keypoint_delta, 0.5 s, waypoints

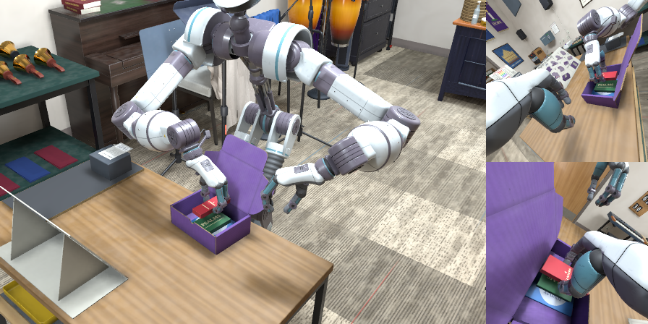R -76 940 1280, 0 100 0, 71 0 -71, 39, tips 21 25 153, 30 84 155, 6 84 154. L 125 822 1110, -26 97 0, 97 26 0, 30, tips 21 -33 153, 30 -83 154, 6 -83 155. Base. Camera 1841, 1 52 85, 100 -2 0

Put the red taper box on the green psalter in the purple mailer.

R500545500511501489489501510t502523495i500486496m500492497 L500500500496499500505501500t500500499i500500500m500500500
